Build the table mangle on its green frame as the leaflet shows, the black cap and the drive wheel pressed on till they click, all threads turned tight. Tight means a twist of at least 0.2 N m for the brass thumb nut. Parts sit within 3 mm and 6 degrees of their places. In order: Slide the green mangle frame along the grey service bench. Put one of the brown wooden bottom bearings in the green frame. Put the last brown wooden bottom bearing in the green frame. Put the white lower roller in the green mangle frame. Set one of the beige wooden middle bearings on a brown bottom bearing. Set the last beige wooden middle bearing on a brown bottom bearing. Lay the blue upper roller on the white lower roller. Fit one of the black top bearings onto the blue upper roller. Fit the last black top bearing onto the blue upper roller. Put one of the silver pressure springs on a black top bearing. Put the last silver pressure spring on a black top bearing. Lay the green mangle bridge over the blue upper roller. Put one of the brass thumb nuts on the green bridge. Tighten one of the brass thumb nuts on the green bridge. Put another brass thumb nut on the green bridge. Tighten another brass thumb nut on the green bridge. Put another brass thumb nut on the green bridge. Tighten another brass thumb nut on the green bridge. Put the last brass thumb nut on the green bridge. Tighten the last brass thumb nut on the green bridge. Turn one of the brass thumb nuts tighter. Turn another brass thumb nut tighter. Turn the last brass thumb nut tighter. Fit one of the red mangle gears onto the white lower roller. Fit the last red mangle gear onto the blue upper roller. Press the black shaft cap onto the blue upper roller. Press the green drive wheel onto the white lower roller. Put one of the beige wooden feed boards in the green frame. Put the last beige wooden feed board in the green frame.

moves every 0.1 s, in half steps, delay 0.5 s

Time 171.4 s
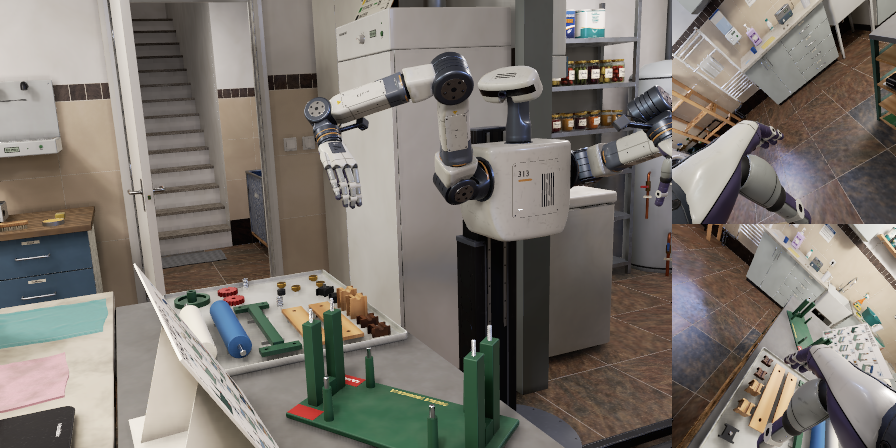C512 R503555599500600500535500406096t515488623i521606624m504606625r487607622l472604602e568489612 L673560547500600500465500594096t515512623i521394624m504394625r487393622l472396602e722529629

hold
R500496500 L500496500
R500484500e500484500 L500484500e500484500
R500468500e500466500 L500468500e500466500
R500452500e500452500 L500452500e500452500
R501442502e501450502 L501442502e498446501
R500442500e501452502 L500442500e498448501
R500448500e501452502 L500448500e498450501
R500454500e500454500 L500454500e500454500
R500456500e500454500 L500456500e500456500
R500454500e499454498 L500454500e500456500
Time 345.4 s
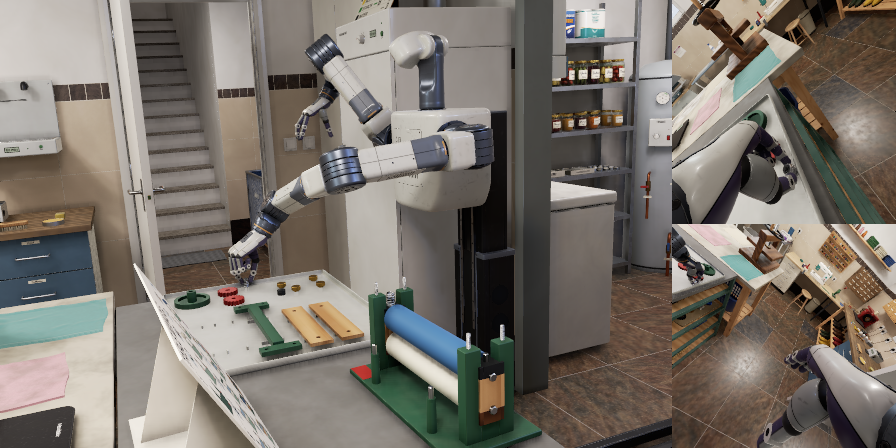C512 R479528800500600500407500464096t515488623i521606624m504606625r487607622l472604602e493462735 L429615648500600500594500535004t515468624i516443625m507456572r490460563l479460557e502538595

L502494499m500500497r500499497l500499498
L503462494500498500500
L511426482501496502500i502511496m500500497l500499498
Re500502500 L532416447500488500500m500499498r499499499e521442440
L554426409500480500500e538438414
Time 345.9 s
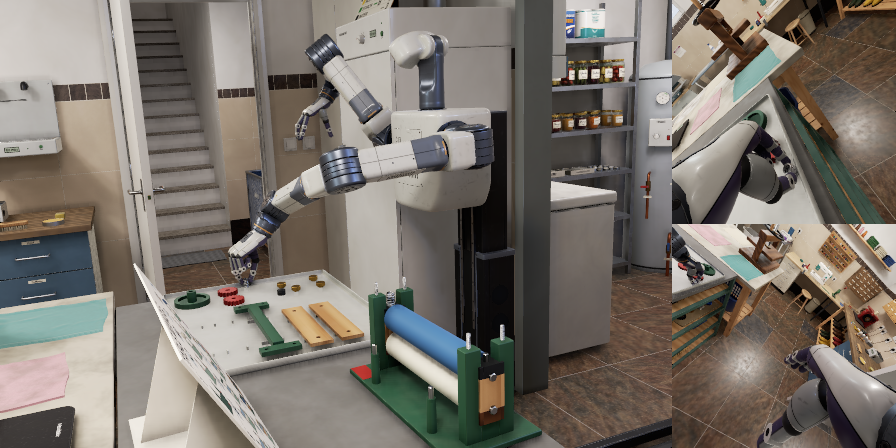C512 R479528800500600500407500464096t515488623i521606624m504606625r487607622l472604602e493462735 L429615648500600500594500535004t516468624i516443626m507456567r490460559l479459554e502538595

L569436380500472500500e552448398
L576442371500470500500r500498499e566456393
L578444370501470497500e575456397
L578448370501470497500e581460405
L578450367499468498500e589464410
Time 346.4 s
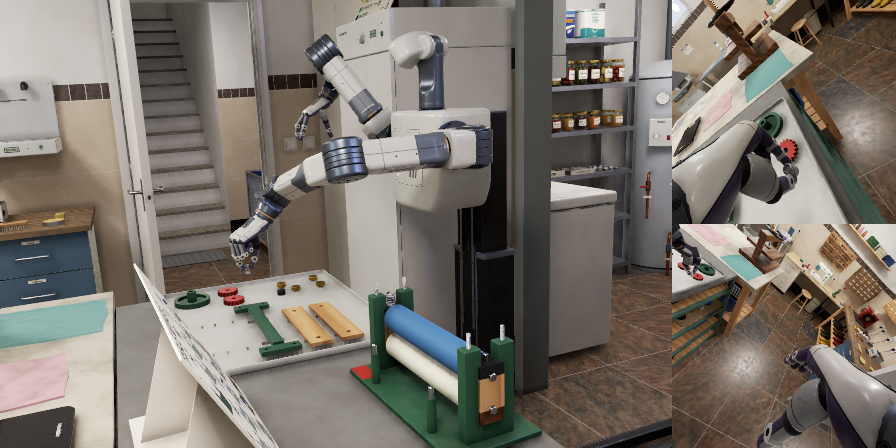C512 R479528800500600500407500464096t515488623i521606624m504606625r487607622l472604602e493462735 L433603642499600500592501539004t516468624i516443625m507455563r490458556l478458551e503532589

L579454369499468498500e596472415
L578456367499470498500e601476423
L580458366501468497500e609482428
L578462367499468498500e614488434
L578464367499468498500e614492446
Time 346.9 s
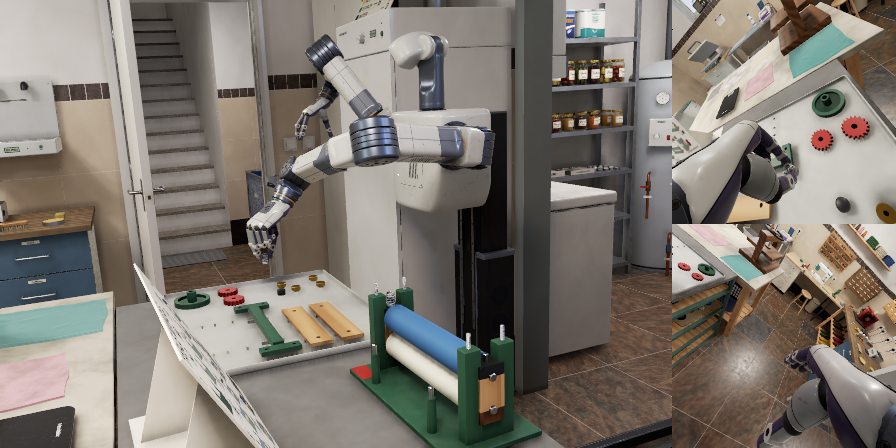C512 R479528800500600500407500464096t515488623i521606624m504606625r487607622l472604602e493462735 L451589611499600500580501560004t516468624i516443625m507455563r490457555l478458551e519520565

L579466365499470498500
L580466366499470498500
L582470365499468498500
L580474366500468500500e614514478
L579478365500468500500
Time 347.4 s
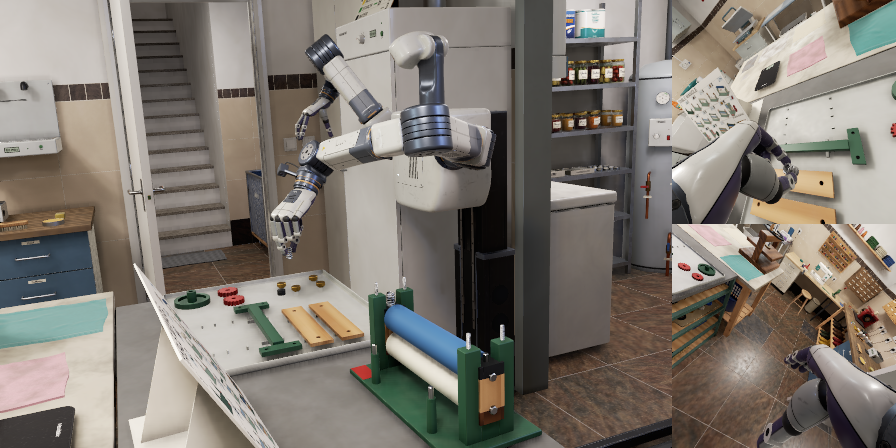C512 R479528800500600500407500464096t515488623i521606624m504606625r487607622l472604602e493462735 L469579580499600500562500579004t516468624i516443625m507455563r490457555l478458551e544515546

L579478365500468500500
L581480364499468498500
L579484365499468498500
L581488364499468498500
L581490364500468500500
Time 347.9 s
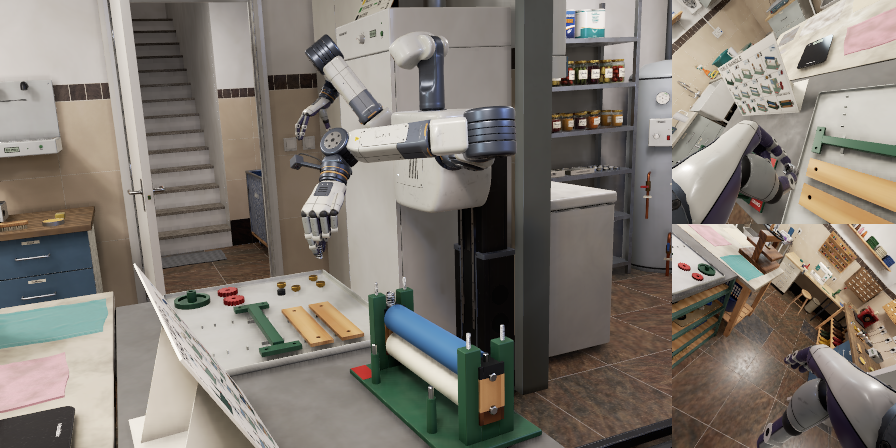C512 R479528800500600500407500464096t515488623i521606624m504606625r487607622l472604602e493462735 L488571547499600500540500592004t516468624i516443625m507455563r490457555l478458551e572517537

L583492363498468501500
L583496363497468499500
L581500364497468499500
L579502365499468498500e509500504
L578504363500468500500e498494501
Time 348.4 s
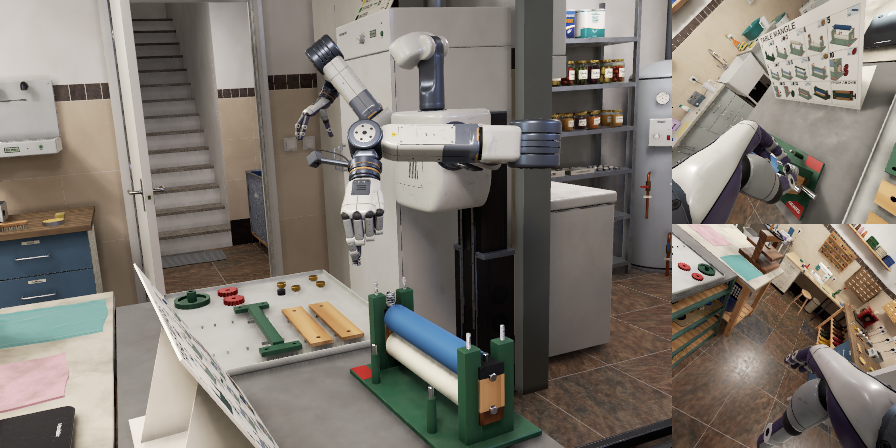C512 R479528800500600500407500464096t515488623i521606624m504606625r487607622l472604602e493462735 L507567515500600501514499599004t516468624i516443625m507455563r490457555l478458551e593524536

L578506363498468501500e487490498
L579510365497468499500
L577512368497470499500
L567520381497472499500
L554530402497478499500
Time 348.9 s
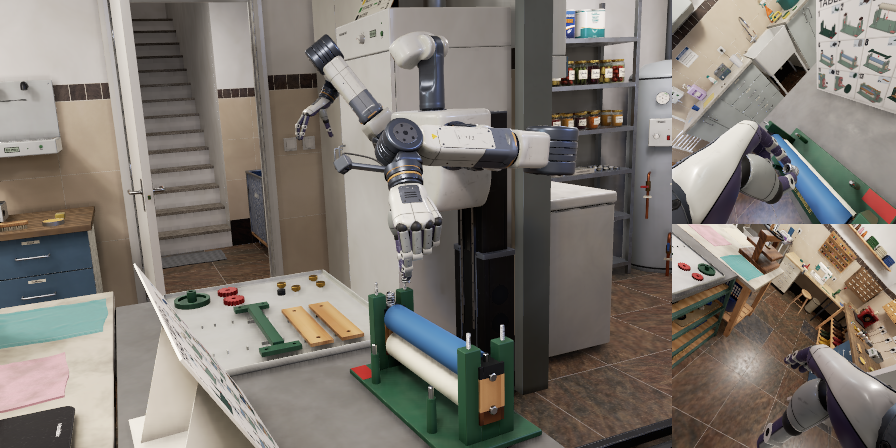C512 R479528800500600500407500464096t515488623i521606624m504606625r487607622l472604602e493462735 L527567482500600501488499599004t516468624i516443625m507455563r490457555l478458551e601527537

L532544440497486499500
L513550474
L499538494
hold
hold
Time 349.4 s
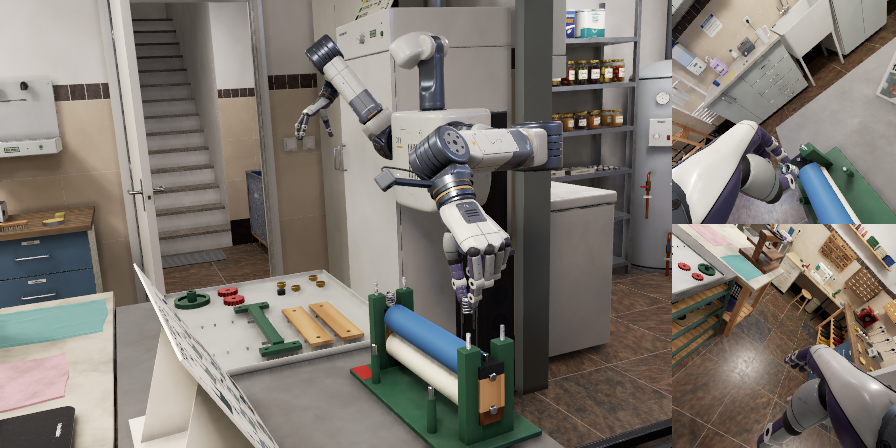C512 R480528800500600500407500464096t515488623i521606624m504606625r487607622l472604602e493462735 L545570451500600501464499593004t516468624i516443625m507455563r490457555l478458551e594525536

hold
hold
hold
L500502500
L501504497498500501500
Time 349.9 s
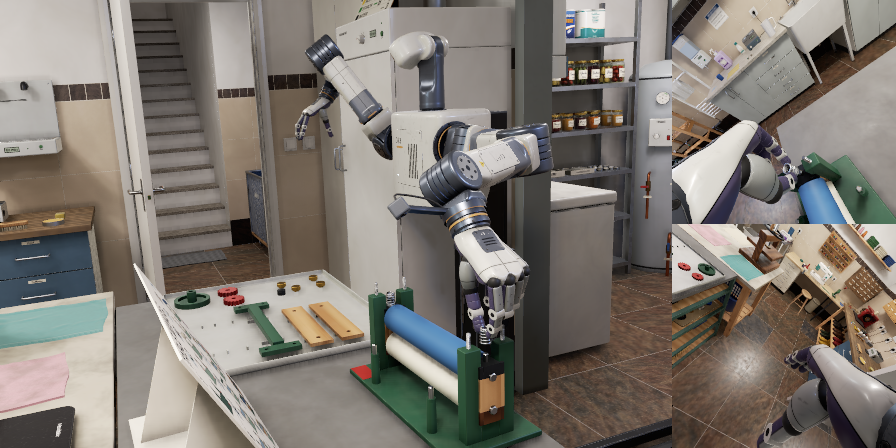C512 R480528800500600500407500464096t515488623i521606624m504606625r487607622l472604602e493462735 L548578445500600500460500592004t516468624i516443625m507455563r490457555l478458551e588526535

L501506497
L501510497
L501512497
L500514500
L500512500
L500512500
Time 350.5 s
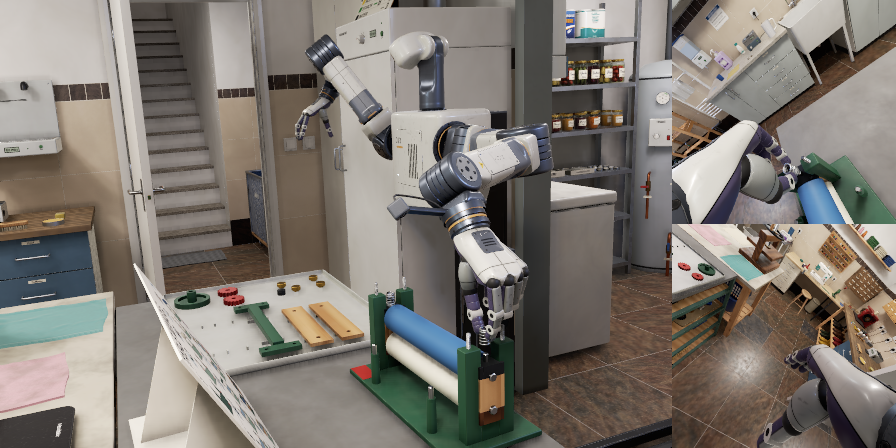C512 R479528800500600500407500464096t515488623i521606624m504606625r487607622l472604602e493462735 L548579445500600500460500592004t516468624i516443625m507455563r490457555l478458551e589527535

L500512500t502489497
L500514500
L500514500
L500512500
L500510500
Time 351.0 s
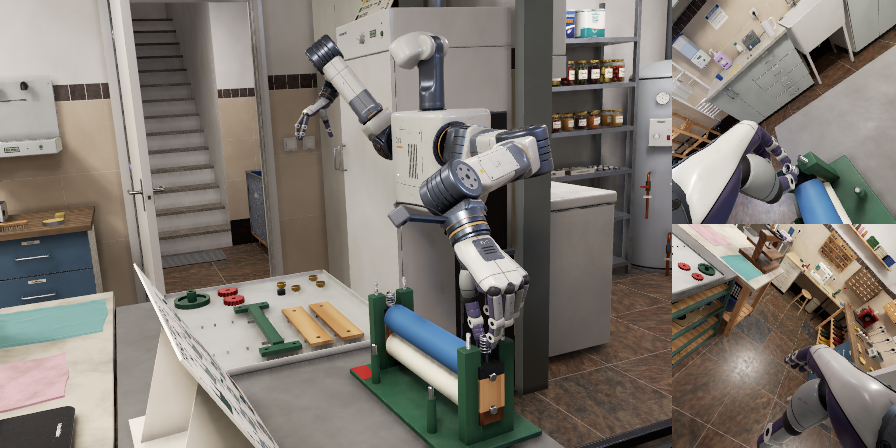C512 R479528800500600500407500464096t515488623i521606624m504606625r487607622l472604602e493462735 L548582445499600499460500592004t516468624i516443625m507455563r490457555l478458551e588527535

hold
hold
hold
hold
Lt500494499i501505499
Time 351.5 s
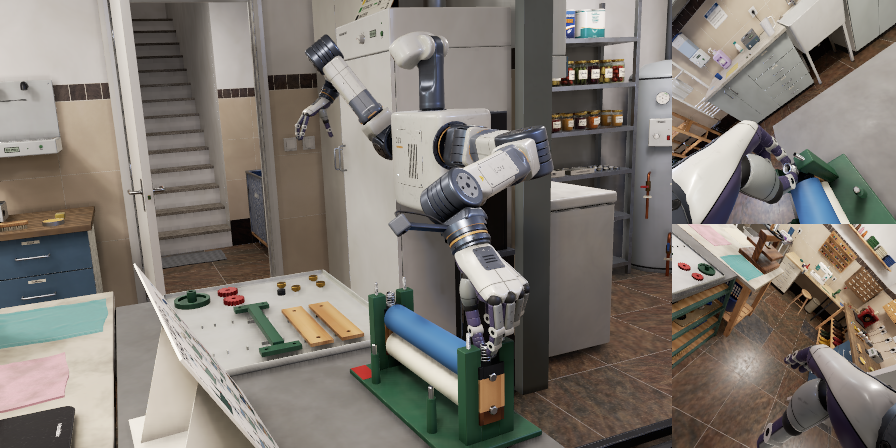C512 R479528800500600500407500464096t515488623i521606624m504606625r487607622l472604602e493462735 L548585445499600499460500592004t517468624i516443625m507455563r490457555l478458551e588528535

Lt500499500i500500501
Lt500502500i500498500
Lt500504500i499496499
Lt500507500i499491499m500500502r500501502l500501501
Lt499507500i499490499m500502506r500504504l501502505
Lt499502500i500494500m500501504r500501505l500501503
Li500498500m499501507r500501503l501501506
L498486501t499498500m499500505r500500506l500501504
L500466500m499500505e500484500
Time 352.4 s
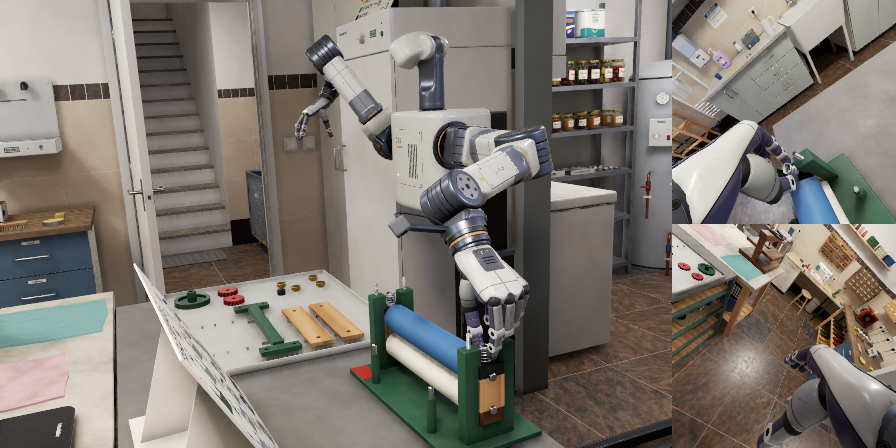C512 R479528800500600500407500464096t515488623i521606624m504606625r487607622l472604602e493462735 L548585445500600499460500592008t517470624i516441626m507455563r490457555l478458551e588528535

L500450500m500500502r500501504l500500502
L500448500m500500502r500500502l501500501
L498464501
L500482500
hold
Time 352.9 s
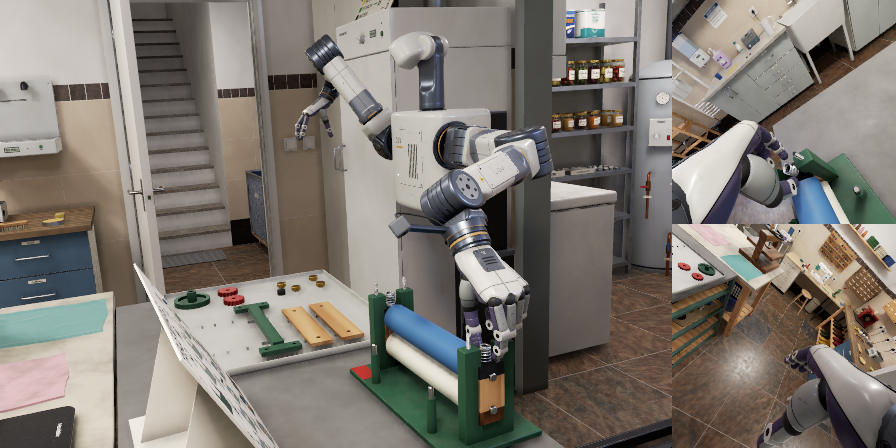C512 R479528800500600500407500464096t515488623i521606624m504606625r487607622l472604602e493462735 L548585445500600499460500592015t516475624i515432625m506457571r490459561l478460557e588528535

hold
hold
hold
Lt500504501i500495501m500500504r500500501
Lt500515502i500483502m499498519r500502512l501502506
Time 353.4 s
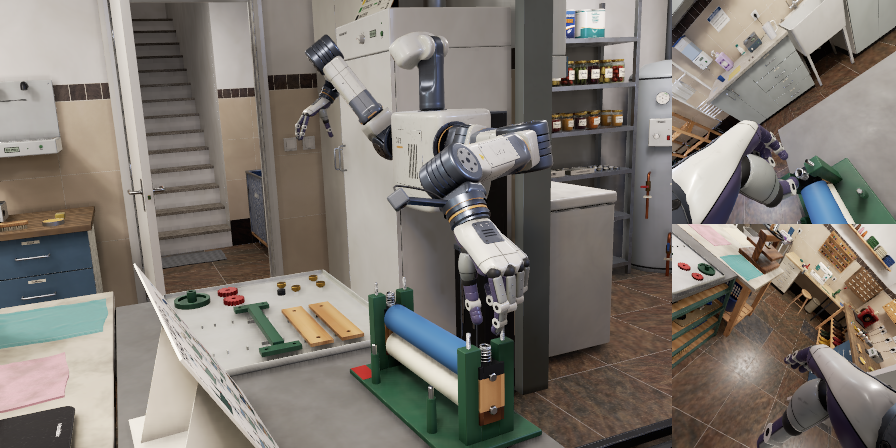C512 R479528800500600500407500464096t515488623i521606624m504606625r487607622l472604602e493462735 L548575445499600499460500592015t515474624i515432625m506457574r490460566l479461559e588525535

L500500500t500528501i503473501m498478542r499493538l501500526
Lt500532498i503473499m498445546r497461554l497477546
Lt500524497i502480497m499446531r497439543l492442539
Lt500513497i504489497m500462509r499447518l491440518
Lm500481500l496457497
Lr500485497l500485495
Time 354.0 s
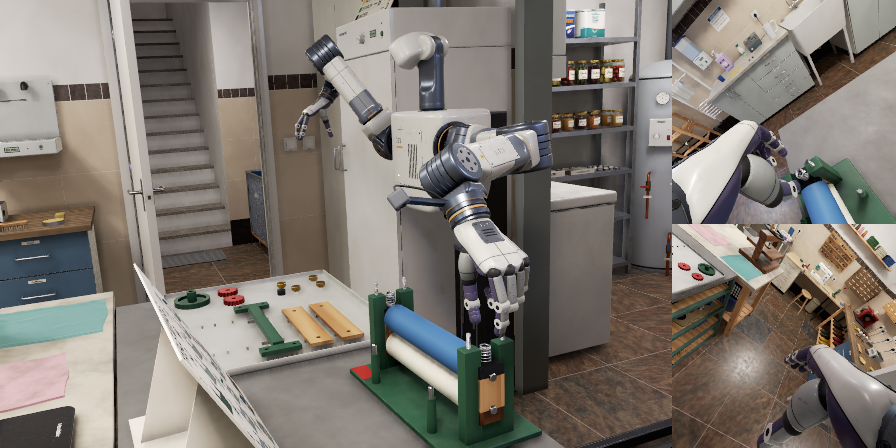C512 R479528800500600500407500464096t515488623i521606624m504606625r487607622l472604602e493462735 L548575445499600499460500592029t515483626i515421627m506457586r490462573l480462563e588525535

Ll501494497
Lr500494499l500497498
hold
hold
hold
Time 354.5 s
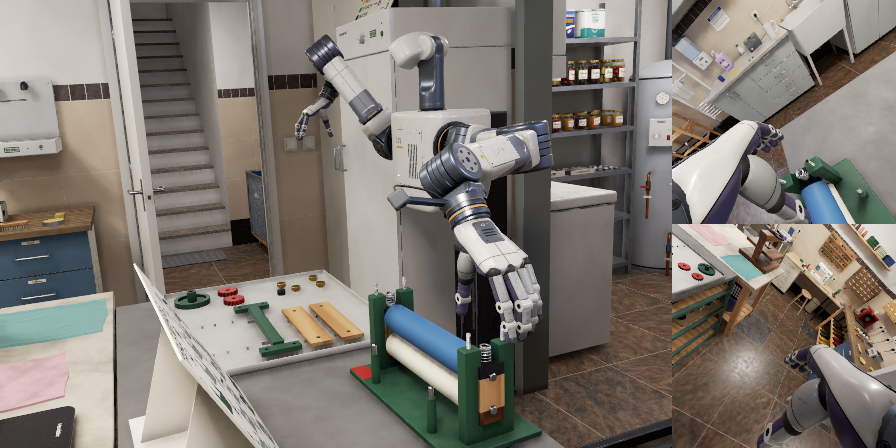C512 R479528800500600500407500464096t515488623i521606624m504606625r487607622l472604602e493462735 L548575445499600499460500592096t515512623i521395624m504396626r488401623l471400605e589525535

L476486530499512498500t500488502i500510502m500507500r500508500l500507503
L448474562499524498500t500483502i500517502m500512500r500513500l500511505
L421460596500538500500t500485501i500516501r500513500l500512505
L410458612500544500500t500490500i500511500m500511500r500512500l500513502
L403462620502548499500t500491500i500511500m500511500r500513500l500511500
L399470625502550499500t500488500i500512500m500511500r500512500l500509499
L399478625502550499500t500489500i500511500m500512500r500512500l500502499
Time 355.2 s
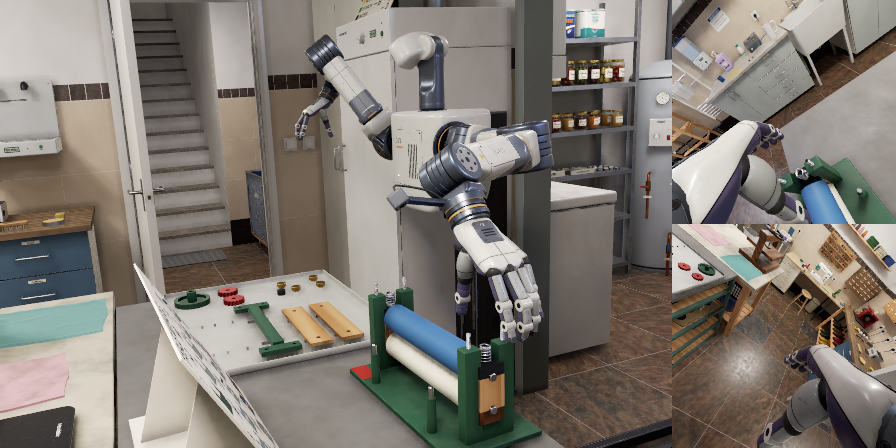C512 R479528800500600500407500464096t515488623i521606624m504606625r487607622l472604602e493462735 L547575446500600499462500592096t515510623i521396624m504395626r488395621l472400605e590525535

L397486626503550501500t500492500i500505500m500512500r500505500l500502500e494486501
L397494626503550501500t500500499i500502500m500501500r500505500
L397502626503550501500t500494499i500505499m500501499
L397514626502550499500t500499500i500502500m500501500
L399522625502550499500t500494499i500503499m500505499
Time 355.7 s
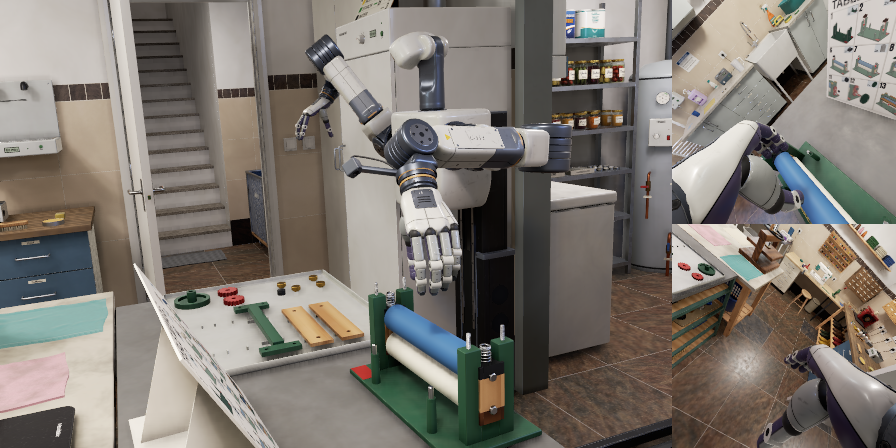C512 R480528800500600500407500464096t515488623i521606624m504606625r487607622l472604602e493462735 L526566472500600499496501600057t515489625i521420626m504414626r488417621l473421609e599526537

L398530623502550499500t500501500i500498500m500504500
L400536622502550499500e435480498
L401544621503548501500
L401550621501548502500
L405560617501546502500
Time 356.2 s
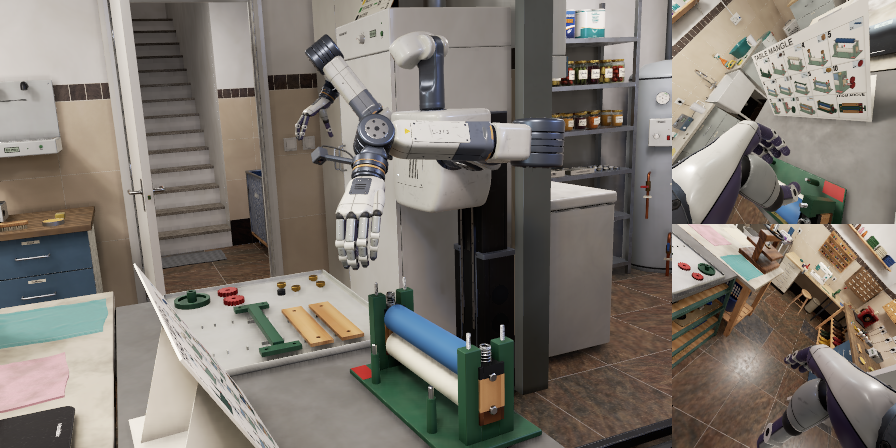C512 R480528800500600500407500464096t515488623i521606624m504606625r487607622l472604602e493462735 L502565502500600499536501593040t515480624i521428625m504422625r488424621l473423609e594523536

L406564614500546500500e409500511
L408570613502546499500e403504516
L411574606501542502500e404512521
L426578591501536502500e412522523
L441578571501528502500
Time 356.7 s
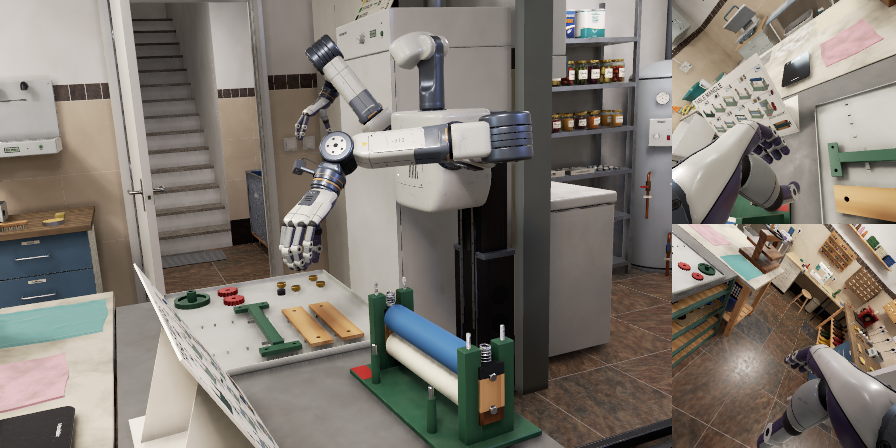C512 R479528800500600500407500464096t515488623i521606624m504606625r487607622l472604602e493462735 L478574532501600500570500571040t515481624i521426625m504426625r488425621l473423609e578520536

L466574541501516502500
L487568517501508502500
L498542501
L502518499
hold
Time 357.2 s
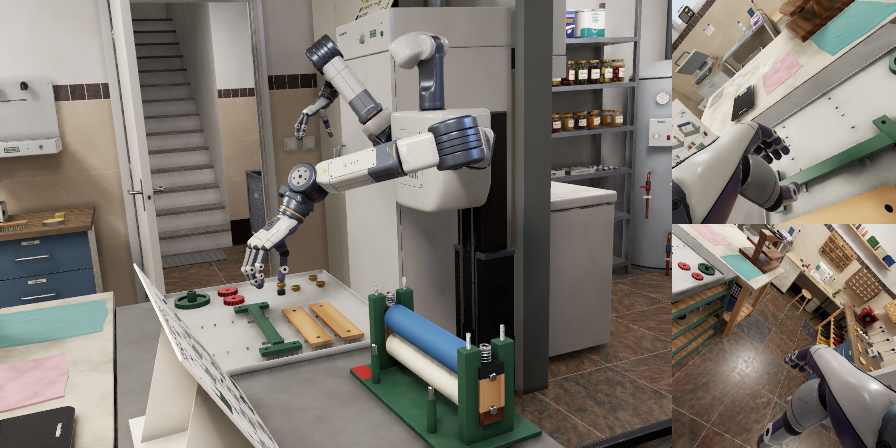C512 R479528800500600500407500464096t515488623i521606624m504606625r487607622l472604602e493462735 L457591558501600500591499542040t515481624i521426625m504426625r488425621l473423609e555522540

hold
hold
L500520500
L500540500
L500552500
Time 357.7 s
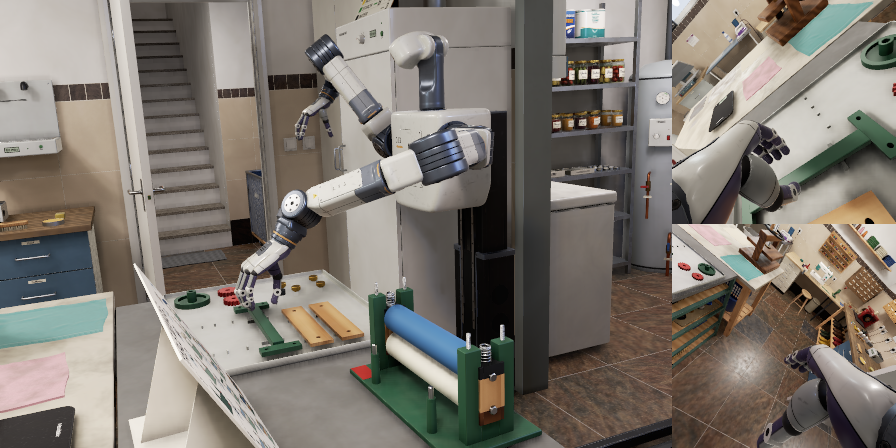C512 R479528800500600500407500464096t515488623i521606624m504606625r487607622l472604602e493462735 L453604563500600500594500534040t515481624i521426625m504426625r488425621l473423609e549528542

L499546498e489516504
L500542500
L500536500498500501500
L500524500
L502510499
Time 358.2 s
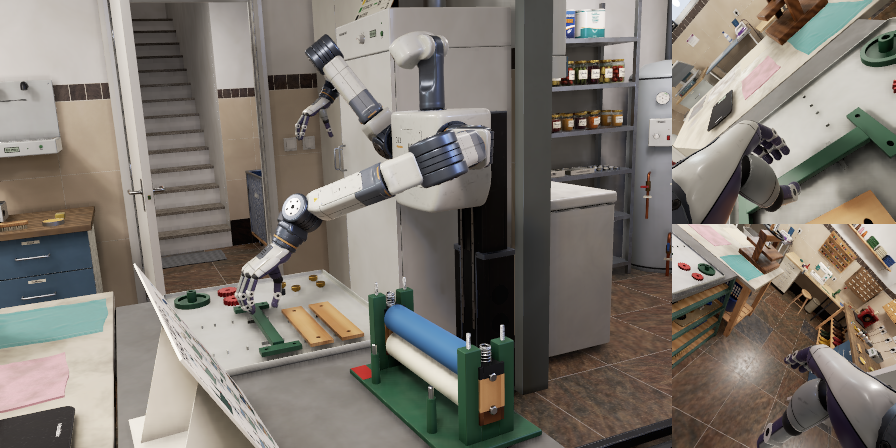C512 R480528800500600500407500464096t515488623i521606624m504606625r487607622l472604602e493462735 L453607564500600500594500535040t515481624i521426625m504426625r488425621l473423609e548530542

hold
hold
hold
Lt500496500i500504500m500505500r500505500l500505500
hold
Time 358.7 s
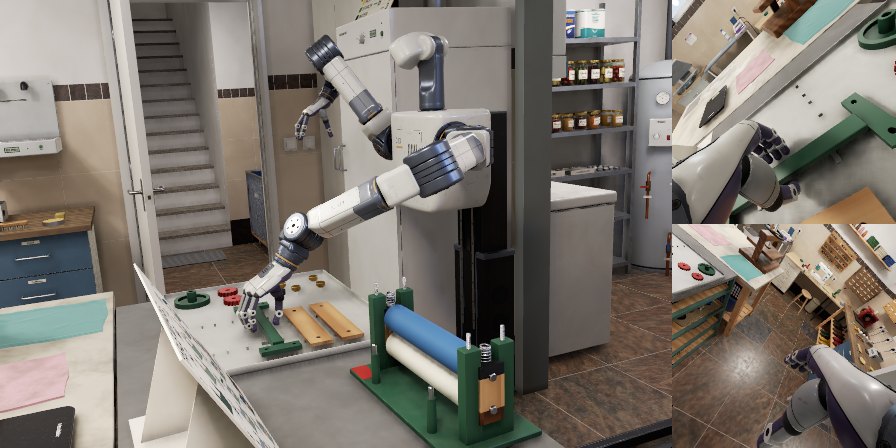C512 R479528800500600500407500464096t515488623i521606624m504606625r487607622l472604602e493462735 L453616563500600500594500534040t515481624i521426625m504426625r488425621l473423609e546534543

Lt500496500i500504500m500505500r500505500l500505500
Lt500496500i500504500m500505500r500505500l500505500
Li500504500m500505500r500505500l500505500
Lt500497500i500504500m500505500r500505500l500505500
Lt500496500i500504500m500505500r500505500l500505500
Li500504500m500505500r500505500l500505500
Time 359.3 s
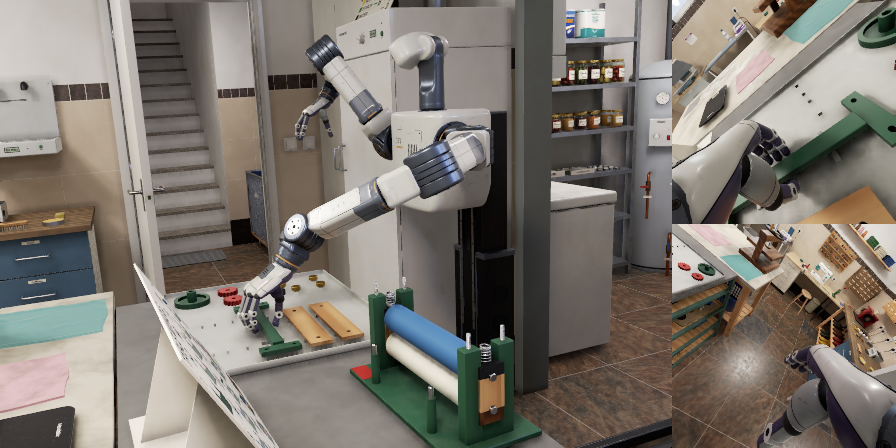C512 R479528800500600500407500464096t515488623i521606624m504606625r487607622l472604602e493462735 L453617563500600500594500535034t515478624i521429625m504429625r488428621l473427609e546534543

Lt500496500i500504500m500499500r500505500l500505500
Lt500501500i500502500m500499499r500499500l500505500
Lt501491498i499503499m500504499r500502499l500502500
Lt502481494i499508497m500507498r500503499l500501500
Lt502474491i499512496m500509497r500504499
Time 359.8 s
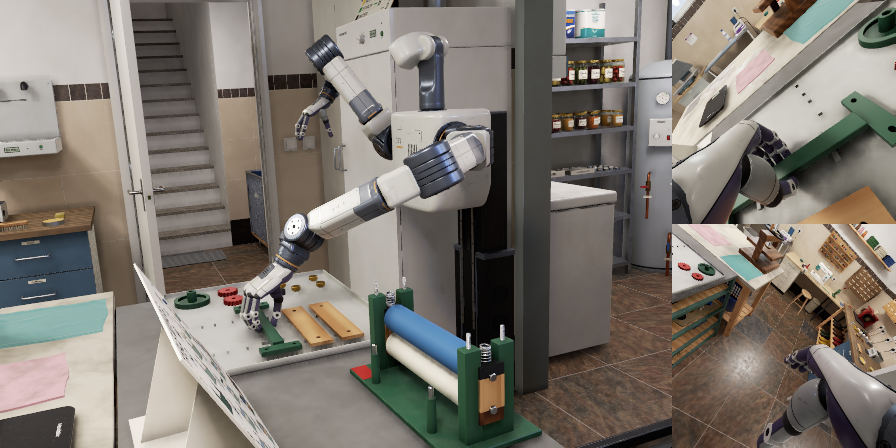C512 R479528800500600500407500464096t515488623i521606624m504606625r487607622l472604602e493462735 L453616563500600499594500535024t515474624i521435625m504435626r488435622l472434609e546534543

hold
Li500513496m501509497r500505498l500501500
L500500500
hold
Lr501504499
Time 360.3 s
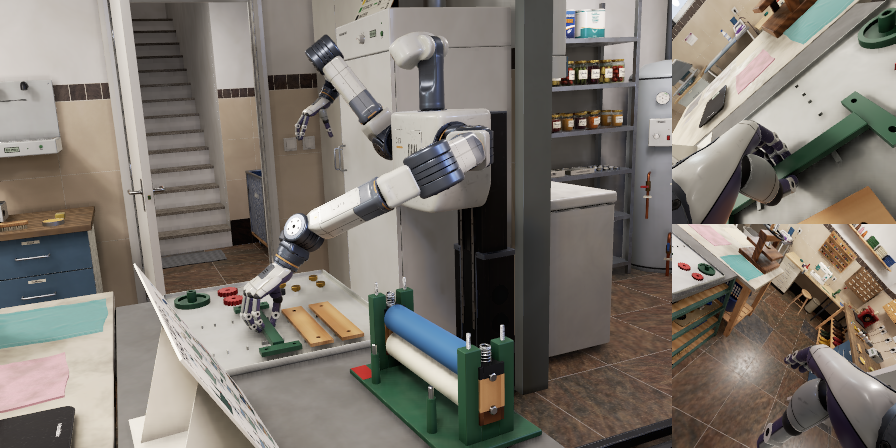C512 R479528800500600500407500464096t515488623i521606624m504606625r487607622l472604602e493462735 L453616563500600499594500534019t515471624i521437625m504437626r487436622l472440609e546534543

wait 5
L501500502
hold
hold
L503462498
L509422492
L529386467e559442478
L555372443
L577376421500498500500
L585380414
L587394411
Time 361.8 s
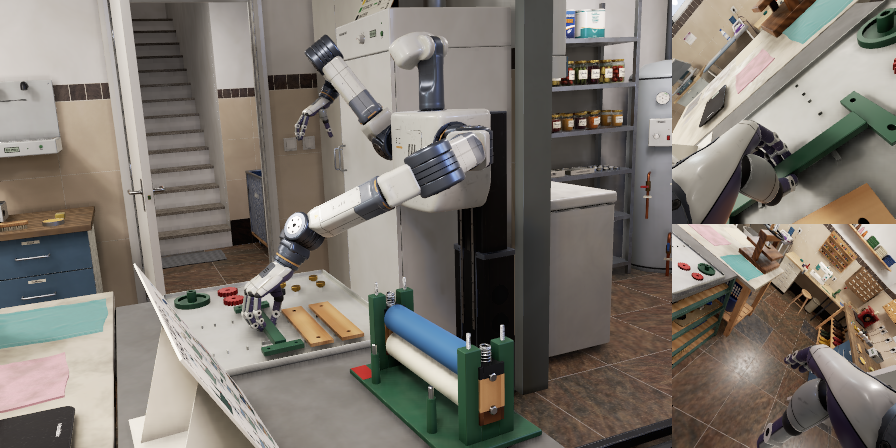C512 R479528800500600500407500464096t515488623i521606624m504606625r487607622l472604602e493462735 L453614563501600500594499535019t516471624i522437625m505437626r488437622l472441609e547533543

L587398406
L590406404
L596410401e603506503
L601420398t499476491m500509496
L603430395
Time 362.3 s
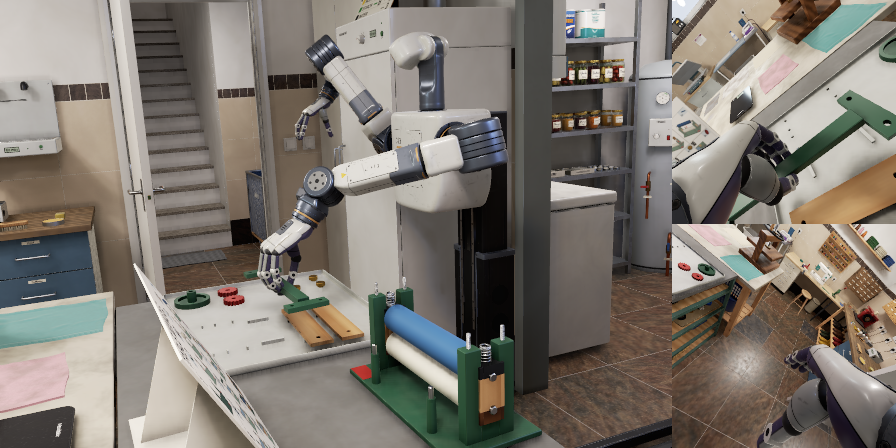C512 R479528800500600500407500464096t515488623i521606624m504606625r487607622l472604602e493462735 L468587548500600500594500535018t517471624i522437625m505437626r488438622l472441609e567523537

L604444392500498500500
L606454391
L607468390
L609480389
L607494390
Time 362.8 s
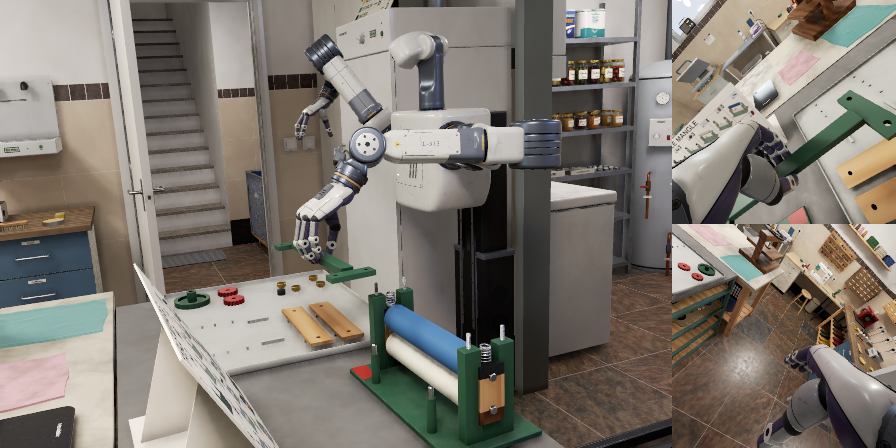C512 R479528800500600500407500464096t515488623i521606624m504606625r487607622l472604602e493462735 L490568524500600500594500535018t517471624i522437625m504437626r488438622l472441609e594524536

L606506391
L593522405
L575534422
L546544455t499477492e510512506
L520548482e505510504
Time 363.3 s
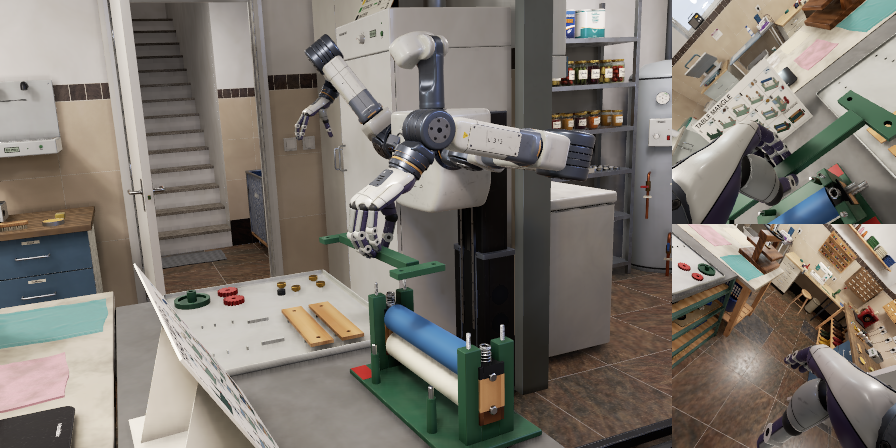C512 R479528800500600500407500464096t515488623i521606624m504606625r487607622l472604602e493462735 L516561497500600500593500536018t516471624i521437625m504437626r488438622l472441609e609530539

L504532500e502508503
L499508503
hold
hold
hold
